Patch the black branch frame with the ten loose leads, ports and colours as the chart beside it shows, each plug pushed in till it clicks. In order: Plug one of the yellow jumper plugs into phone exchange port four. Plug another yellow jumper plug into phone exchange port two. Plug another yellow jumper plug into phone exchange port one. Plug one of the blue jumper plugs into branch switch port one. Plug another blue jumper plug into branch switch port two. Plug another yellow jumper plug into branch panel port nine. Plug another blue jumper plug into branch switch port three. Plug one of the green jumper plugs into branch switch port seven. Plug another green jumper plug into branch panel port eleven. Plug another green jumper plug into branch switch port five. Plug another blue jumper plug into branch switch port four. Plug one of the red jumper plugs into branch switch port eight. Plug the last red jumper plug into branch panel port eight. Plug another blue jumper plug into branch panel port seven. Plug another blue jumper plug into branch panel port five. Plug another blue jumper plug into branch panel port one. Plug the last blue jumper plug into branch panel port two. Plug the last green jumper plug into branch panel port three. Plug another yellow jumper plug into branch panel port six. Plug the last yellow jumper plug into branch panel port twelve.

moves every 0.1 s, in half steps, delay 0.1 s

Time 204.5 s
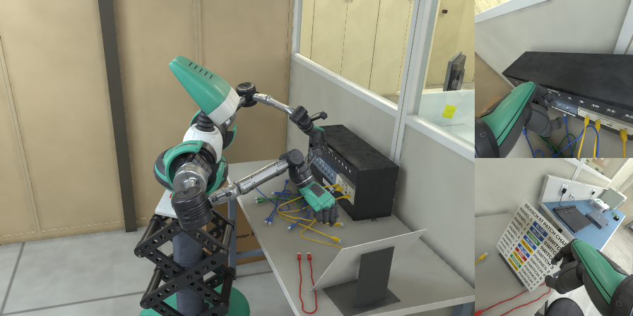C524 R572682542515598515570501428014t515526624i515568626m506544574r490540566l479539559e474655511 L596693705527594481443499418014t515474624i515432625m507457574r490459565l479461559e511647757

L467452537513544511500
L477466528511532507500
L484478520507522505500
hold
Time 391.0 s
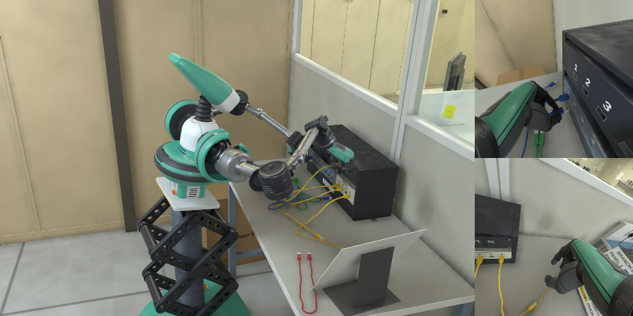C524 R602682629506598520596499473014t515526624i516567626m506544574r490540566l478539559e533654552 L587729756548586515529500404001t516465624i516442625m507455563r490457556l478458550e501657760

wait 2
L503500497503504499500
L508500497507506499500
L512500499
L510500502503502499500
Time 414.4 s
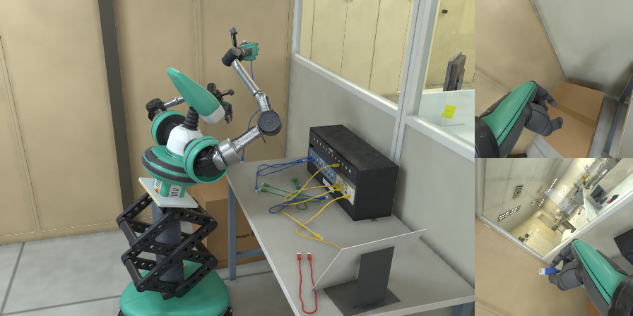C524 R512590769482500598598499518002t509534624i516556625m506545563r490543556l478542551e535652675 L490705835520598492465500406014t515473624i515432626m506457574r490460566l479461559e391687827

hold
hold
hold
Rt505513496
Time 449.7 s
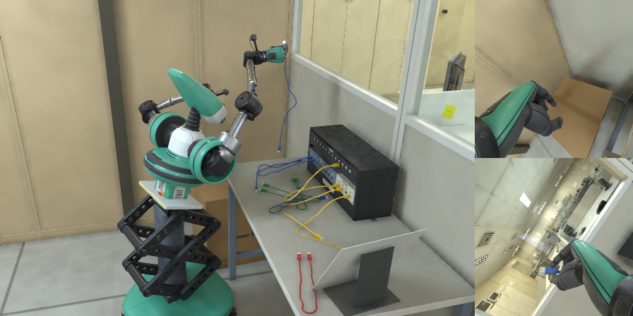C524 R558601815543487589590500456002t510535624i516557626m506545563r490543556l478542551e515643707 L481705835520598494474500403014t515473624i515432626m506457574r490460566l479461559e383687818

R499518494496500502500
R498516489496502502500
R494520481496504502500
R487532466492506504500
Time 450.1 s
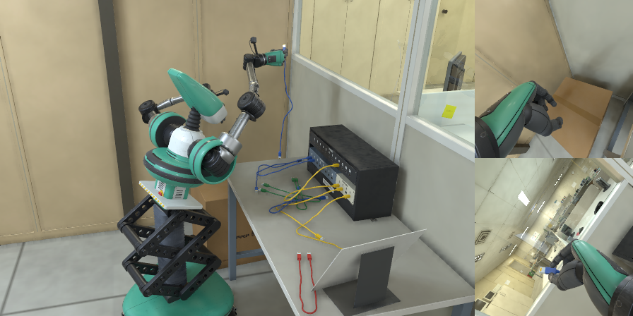C524 R558605813544490589590500456002t510535624i516557626m506545563r490543556l478542551e517643705 L481705835520598494474500403014t515473624i515432626m506457574r490460566l479461559e383687818

R482546453488510506500i503486495
R479558439487512508500t504516495i503484494
R477568432484514509500t504518494i503481493
R476578430484514509500t505520493i503480492
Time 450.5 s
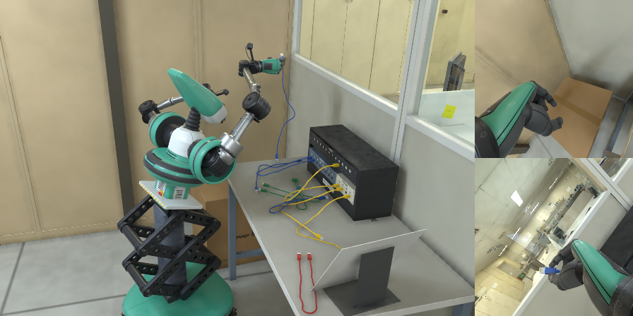C524 R555615802550499586586500450001t509535624i517557626m506545563r490543556l478542551e523641696 L481705835520598494474500403014t515473624i515432626m506457574r490460566l479461559e383687818

R477584432483514510500t505523491i503478490
R479588436485514511500t506525490i501477489
R479592439486514510500t509522492i496481491
R479600439488514511500t513520493i498480491
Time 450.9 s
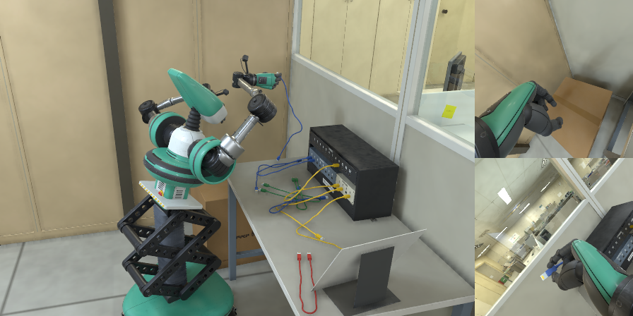C524 R550633788558511581581499442000t503540621i521554625m506545563r490543556l478542551e528640687 L481705835520598494474500403014t515473624i515432626m506457574r490460566l479461559e383687818

R481602440488514511500t516520493i501479490
R481602443488512511500
R481602443486512510500t516522492e510506490
R484602442486514512500e500494490
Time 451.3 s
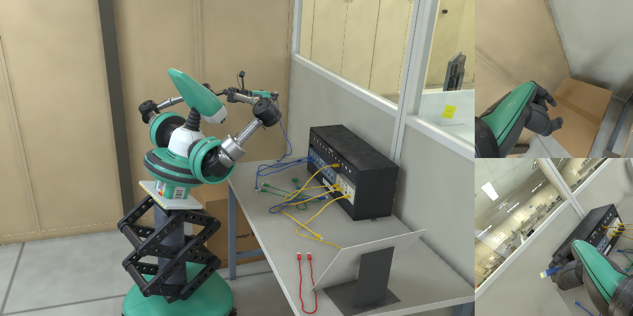C524 R546655776563522574576499435000t505537623i518555626m506545563r490543556l478542551e533643683 L481705835520598494474500403014t515473624i515432626m506457574r490460566l479461559e383687818

R489600443486516512500e491486491
R505598447485518514500t515523491e489486495
R523594453485520519500e496496499
R546590459484524523500e502502501
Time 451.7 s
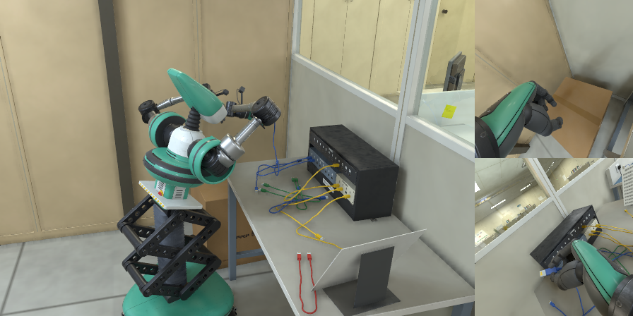C524 R546676764569534564568499427000t507537623i518556626m506545563r490543556l478542551e532641681 L480705835520598494474500403014t515473624i515432626m506457574r490460566l479461559e383687818

R561586462483528525500e507508505
R571584464483530525500e517522507
R572582467484530526500e527534507
R575584467484530526500t512521492i502480491
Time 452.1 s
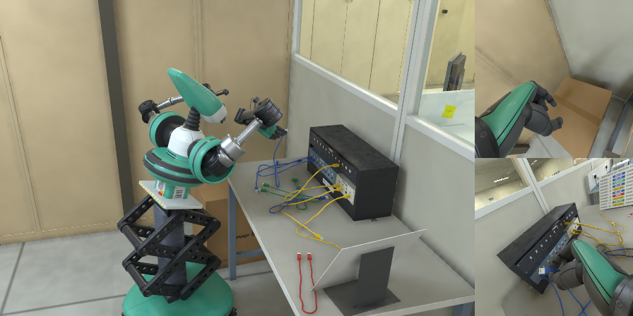C524 R559695756572552545553500415000t510536624i518557626m506545563r490543556l478542551e534643682 L480705835520598494474500403014t515473624i515432626m506457574r490460566l479461559e383687818

R575582467483530525500t511519493i501482492
R571580472484526523500t510512497i501489496m500500499
R567574481489524519500t505515495i502486495
R560568491491520516500t501517494i503483494
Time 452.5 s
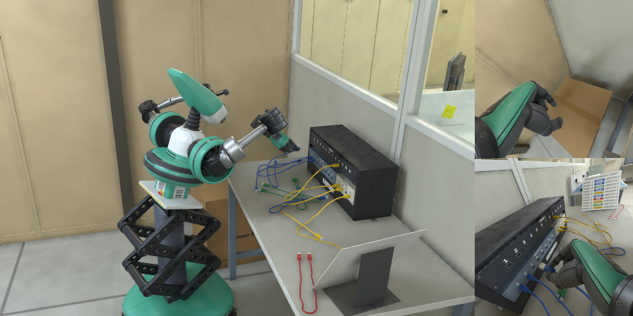C524 R574712749569568524535498406002t518534625i516558626m506545562r490543556l478542551e540652684 L481705835520598494474500403014t515473624i515432626m506457574r490460566l479461559e383687818

R554562499494516513500t500520492i504481492
R547552503496510509500t500522492i504478491m500500501
R537542506497508508500t501523491i504475489
R525530506498504506500t502524490i502475488
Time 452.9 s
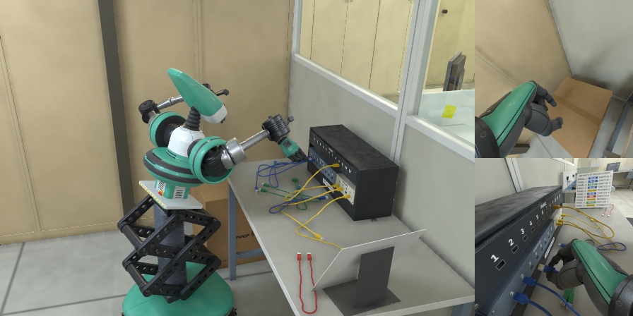C524 R585725749565575514525496403001t514535624i518558626m506545562r490543556l478542551e543662688 L481705835520598494474500403014t515473624i515432626m506457574r490460566l479461559e383687818

R515520503500502503500t503521492i502478490
R507508500t504519493i504480492
R503502500500500500500t503511497i501488496m500500499
R500498500t505511497
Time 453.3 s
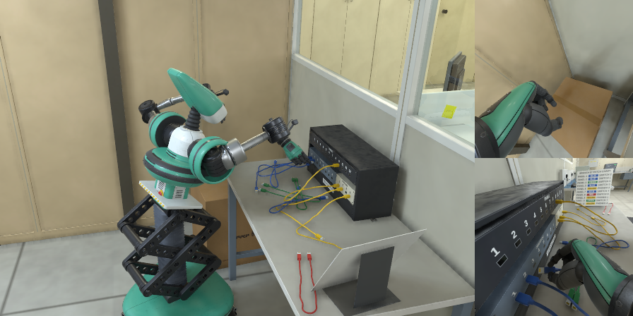C524 R588729749563576513523497403000t511536624i521557626m506545563r490543556l478542551e544665691 L481705835520598494474500403014t515473624i515432626m506457574r490460566l479461559e383687818

Rt506511497
hold
hold
hold
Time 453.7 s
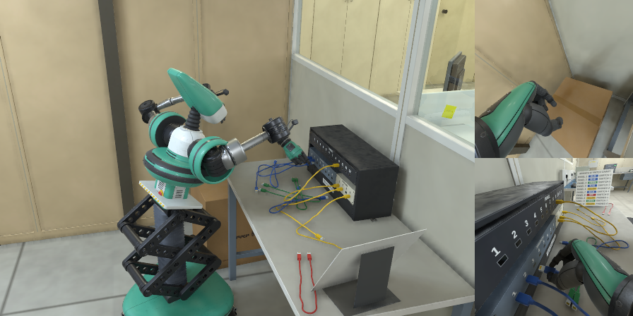C524 R588729749563577512523496403002t513534624i517558626m506545562r490543556l478542551e544665691 L481705835520598494474500403014t515473624i515432626m506457574r490460566l479461559e383687818

Rt502512496m500500501
hold
hold
hold
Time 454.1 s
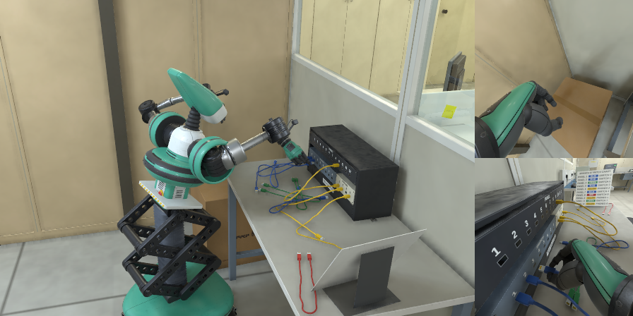C524 R588729749563577512523496403002t513534624i517558626m506545563r490543556l478542551e544665691 L481705835520598494474500403014t515473624i515432626m506457574r490460566l479461559e383687818

hold
R506498499500502507500
R511496498500504514500t501512496
R516496499499504519500
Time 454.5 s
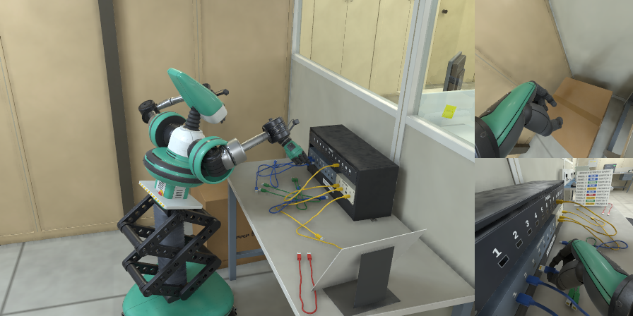C524 R589729749561579512523497403002t513534624i517558626m506545563r490543556l478542551e544665691 L480705835520598494474500403014t515473624i515432626m506457574r490460566l479461559e383687818

R514496500497504518500
R508496499499502512500
hold
R500498500500500500500
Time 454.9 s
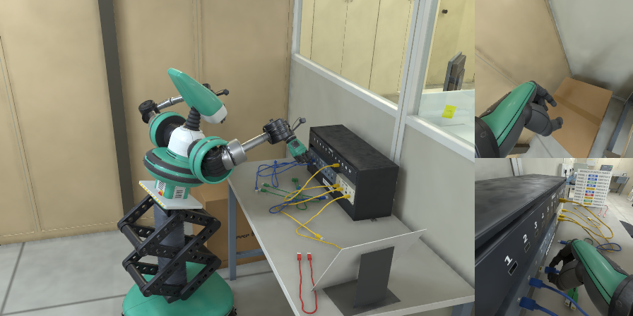C524 R591728749552585510521498402002t511535624i517558626m506545563r490543556l478542551e544666691 L481705835520598494474500403014t515473624i515432626m506457574r490460566l479461559e383687818

hold
R500500500
hold
hold
hold
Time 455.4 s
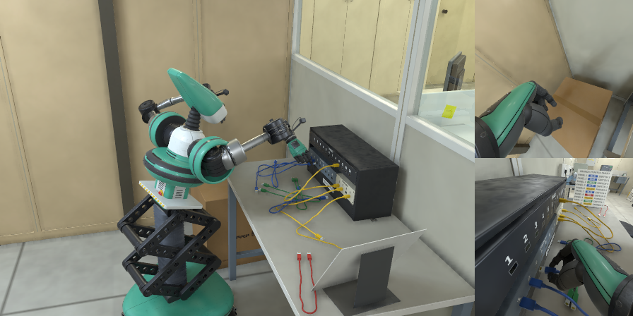C524 R591728749553584510521498402002t511535624i517558626m506545563r490543556l478542551e544666691 L481705835520598494474500403014t515473624i515432626m506457574r490460566l479461559e383687818

hold
hold
R500500500502508501500
R500500500506514502500
R500500500506518502500
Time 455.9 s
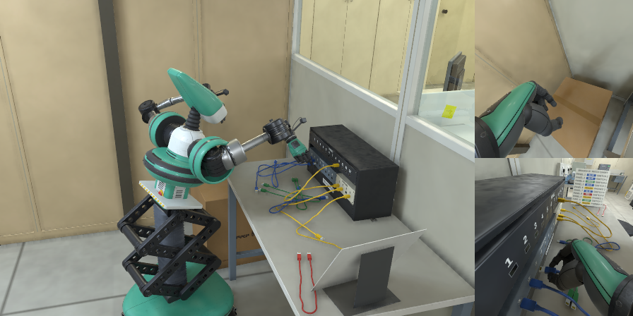C524 R591728749553585508517499401002t511535624i517558626m506545563r490543556l478542551e544667691 L481705835520598494474500403014t515473624i515432626m506457574r490460566l479461559e383687818

R500498500506518502500t501512497
hold
R500498500503504500500
hold
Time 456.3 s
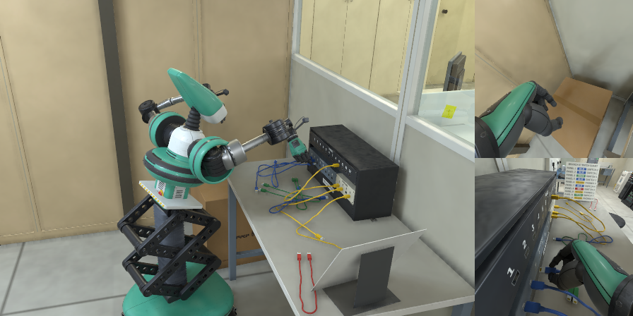C524 R591728749552585506508503400002t510535624i517558626m506545563r490543556l478542551e544668693 L481705835520598494474500403014t515473624i515432626m506457574r490460566l479461559e383687818

hold
hold
hold
hold
R500500500504506501500t504511496i501487495
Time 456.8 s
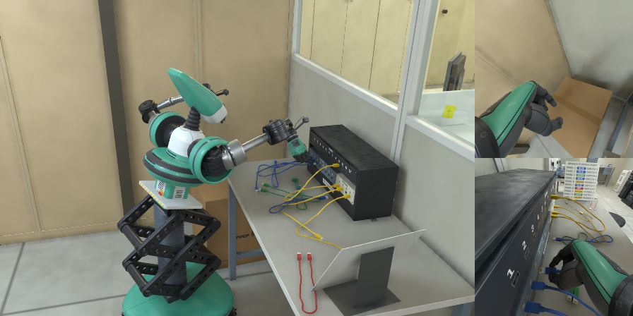C524 R591728749553585507507503400001t509535624i517558626m506545563r490543556l478542551e544668693 L481705835520598494474500403014t515473624i515432626m506457574r490460566l479461559e383687818

R502498501509512501500
R503498500510514502500
R503498500510514502500
hold
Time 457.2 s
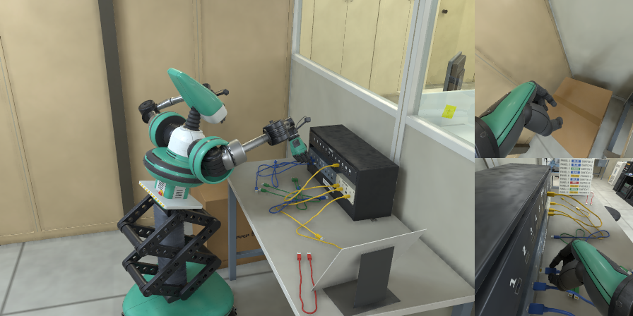C524 R591728749552585507499509400002t509534624i516557625m506545563r490543556l478542551e544669693 L481705835520598494474500403014t515473624i515432626m506457574r490460566l479461559e383687818

R504498501
R506498502502500501500
R508500503
R508500503
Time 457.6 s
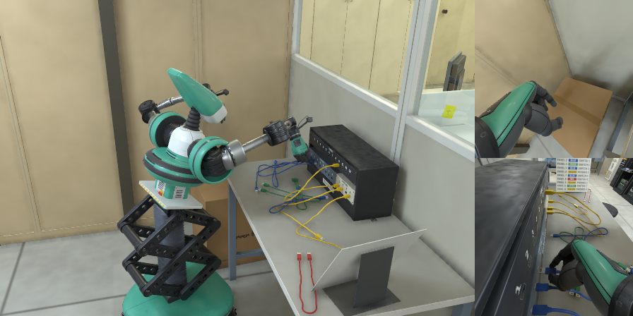C524 R592728750551585508497511401002t509534624i516556625m506545563r490543556l478542551e544670693 L481705835520598494474500403014t515473624i515432626m506457574r490460566l479461559e383687818

R509500501
R509498501
R509498501
R508500503t505514496
